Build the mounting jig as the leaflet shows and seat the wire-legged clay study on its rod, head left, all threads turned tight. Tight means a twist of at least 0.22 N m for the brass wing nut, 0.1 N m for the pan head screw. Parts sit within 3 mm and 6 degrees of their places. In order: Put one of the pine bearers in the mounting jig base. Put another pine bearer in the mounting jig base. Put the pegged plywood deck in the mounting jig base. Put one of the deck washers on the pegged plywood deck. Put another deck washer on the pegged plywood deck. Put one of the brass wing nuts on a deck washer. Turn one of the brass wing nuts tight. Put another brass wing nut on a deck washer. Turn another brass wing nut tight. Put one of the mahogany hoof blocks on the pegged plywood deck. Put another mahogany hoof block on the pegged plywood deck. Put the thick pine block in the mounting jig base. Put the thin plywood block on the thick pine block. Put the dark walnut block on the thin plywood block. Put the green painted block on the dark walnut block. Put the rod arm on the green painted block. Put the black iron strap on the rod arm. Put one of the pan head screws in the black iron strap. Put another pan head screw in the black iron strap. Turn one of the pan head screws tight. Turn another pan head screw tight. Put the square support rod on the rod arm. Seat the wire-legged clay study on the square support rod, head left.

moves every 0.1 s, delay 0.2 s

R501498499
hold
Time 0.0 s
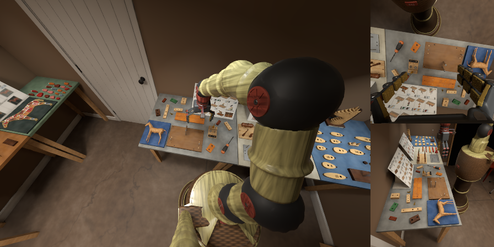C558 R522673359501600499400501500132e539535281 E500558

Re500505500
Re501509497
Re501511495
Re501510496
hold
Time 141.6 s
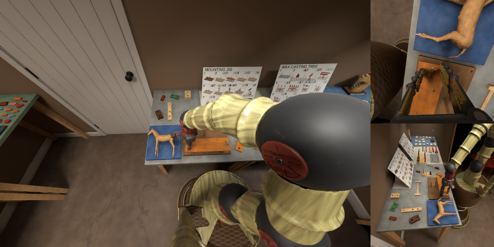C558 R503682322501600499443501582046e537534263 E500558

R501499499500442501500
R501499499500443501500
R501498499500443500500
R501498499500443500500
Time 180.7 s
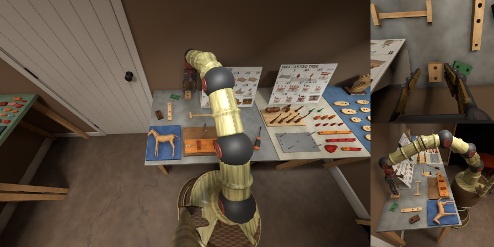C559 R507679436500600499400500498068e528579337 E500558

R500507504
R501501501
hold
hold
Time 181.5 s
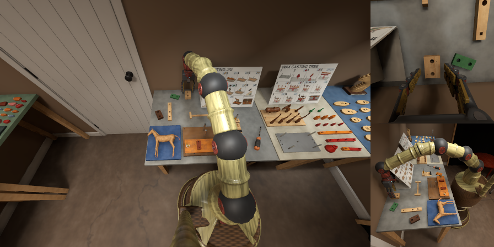C559 R505686440500600500400500498068e527585340 E500558

R501515498
R501511498
R501505498
hold
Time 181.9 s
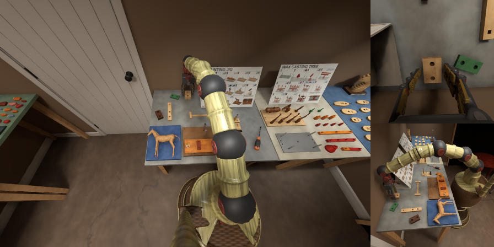C559 R505693439500600500400500498068e526588341 E500558

hold
R501498499500500500474
hold
hold
hold
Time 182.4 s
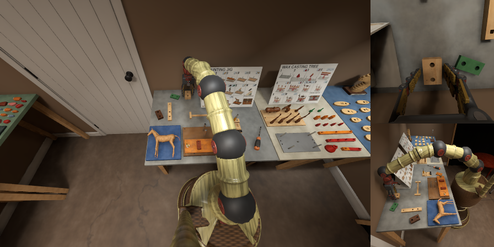C559 R505693440500600500400500498068e526588342 E500558

R501498498
hold
hold
hold
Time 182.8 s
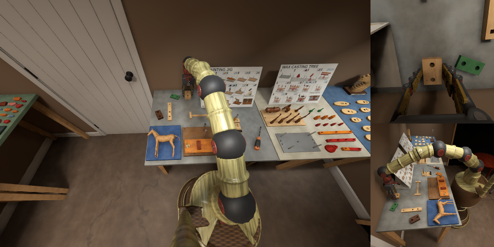C559 R505693440500600500400500498051e526588342 E500558

hold
hold
hold
hold
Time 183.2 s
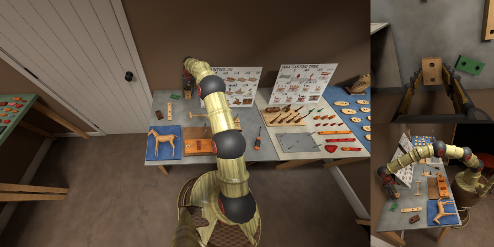C559 R505693440500600500400500498051e526588342 E500558

R501490498
R502482494
R506473482
R510471468
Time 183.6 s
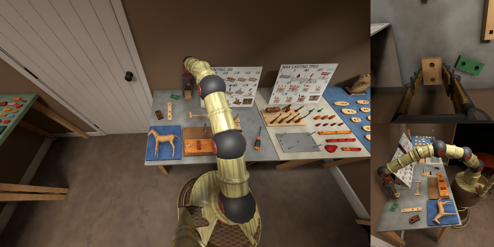C559 R505689438500600500400500498051e527586340 E500558

R513472457
R515476452
R516481450
R516483450
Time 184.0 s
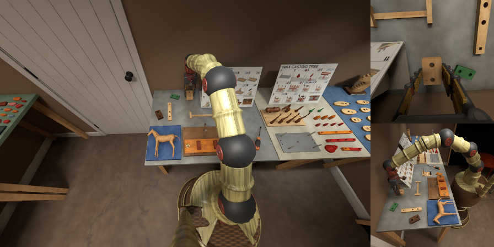C559 R510680424500600501400500498051e530567328 E500558

R516484449
R516483448
R516482448
R516482448
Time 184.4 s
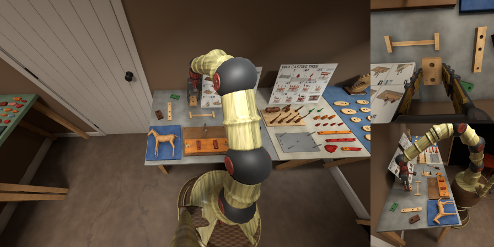C559 R516674403500600501400500498051e534552312 E500558

R516483449498499500500
R515483449
R515483449
R516483449
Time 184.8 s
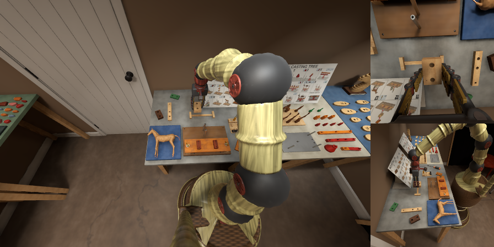C559 R522667380500600500400500497051e538541294 E500558

R517484448
R516485449
R515489451
R514495456
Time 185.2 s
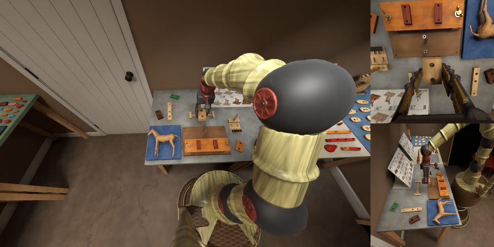C558 R528661361500600500400500497051e542533275 E500558

R510503469
R506508484
R503508494
R502503498
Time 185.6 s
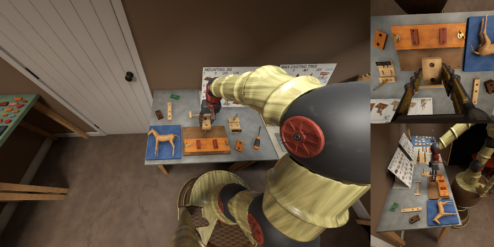C558 R532662349500600500400500497051e544531265 E500558

hold
hold
hold
hold
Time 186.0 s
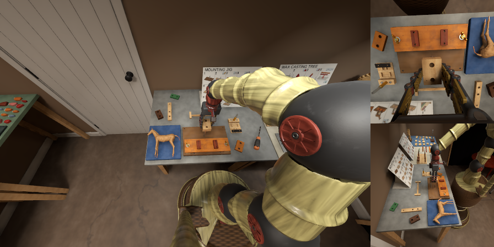C558 R532663348500600499400500497051e544531265 E500558

R501499500
R501501500
R500502499
R500503499
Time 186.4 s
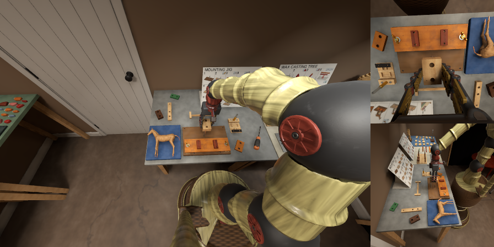C558 R532664348500600499400500497051e544531265 E500558

R501503499
R501503499
R501502499
R501503499
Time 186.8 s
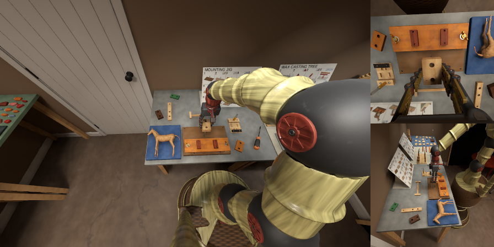C558 R532666348500600499400500497051e544532266 E500558

R501503499
hold
hold
hold
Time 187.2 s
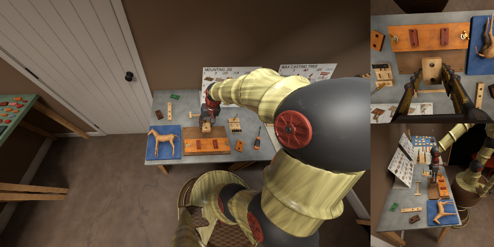C558 R532667348500600499400500497051e543532267 E500558

R501504499
R501512499
R501521499
R501526499
R501529498
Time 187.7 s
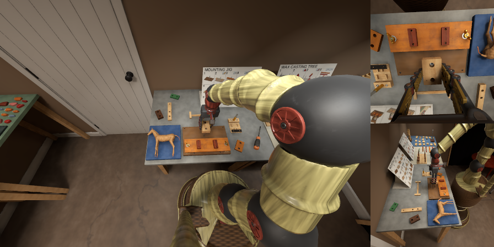C558 R532672348500600499400500497051e543533271 E500558

R501528498
R501523499
R501518499
R501512499
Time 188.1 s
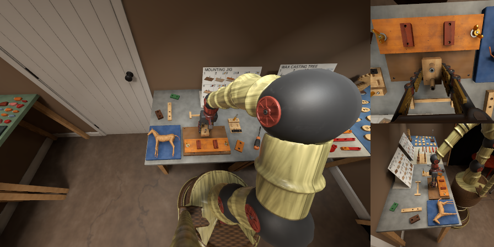C558 R532685348500600499400500497051e542537279 E500558

R501509498500500500515
hold
R501501499
hold
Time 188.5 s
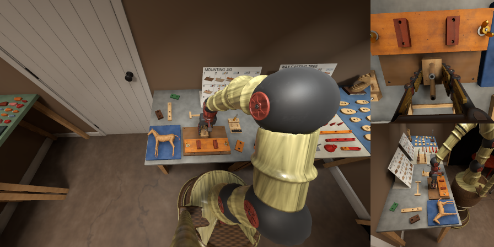C558 R532688348500600499400500497051e541539282 E500558

hold
hold
hold
hold
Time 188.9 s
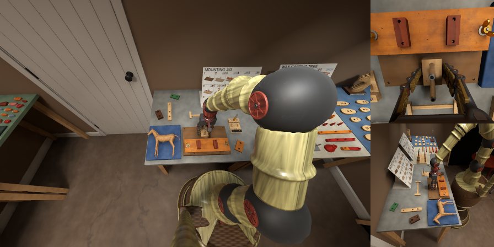C558 R532689348500600499400500497066e541539282 E500558

hold
hold
R501490499
R501481499
R502467499
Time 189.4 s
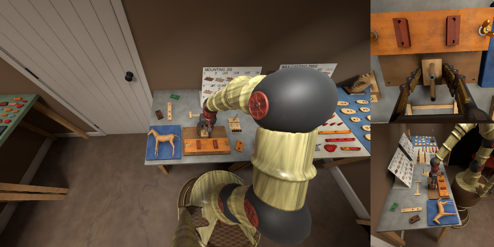C559 R532688347500600499400500497066e541538281 E500558

R505458497500501500500
R510451496500502500500
R516452492500504500500
R528460489500507500500
